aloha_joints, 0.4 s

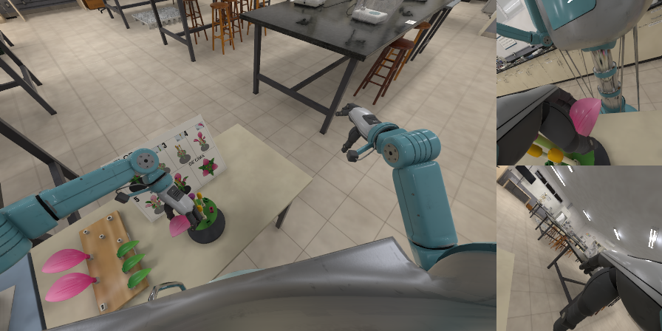R joints -7 27 19 131 20 -62 13, 442 -400 1146, 47 -9 -88, 87 -15 47, 96, tips 15 -12 123, 21 106 124, 4 106 125. L joints 56 33 -80 82 103 -80 -72, 327 134 978, -25 15 -96, 50 87 0, 50, tips 15 -11 125, 21 -80 125, 4 -72 126. Torso joints 490. Base. Head -13 53. Camera 94 -17 1538, 58 -13 -80, -23 -97 0
[0.978, 0.569, -1.400, 1.436, 1.789, -1.399, -1.264, 0.52, 0.015, -0.011, 0.125, 0.021, -0.080, 0.125, 0.004, -0.072, 0.126, -0.119, 0.466, 0.340, 2.280, 0.344, -1.083, 0.231, 1.00, 0.015, -0.012, 0.123, 0.021, 0.106, 0.124, 0.004, 0.106, 0.125, 0.490, 0.000, 0.000, 0.000, -0.228, 0.932]

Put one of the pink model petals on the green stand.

[0.981, 0.562, -1.416, 1.444, 1.757, -1.391, -1.235, 0.36, 0.014, -0.017, 0.124, 0.021, -0.076, 0.125, 0.004, -0.070, 0.125, -0.118, 0.466, 0.340, 2.279, 0.344, -1.082, 0.231, 1.00, 0.015, -0.012, 0.123, 0.021, 0.106, 0.124, 0.004, 0.106, 0.125, 0.490, 0.000, 0.000, 0.000, -0.228, 0.932]
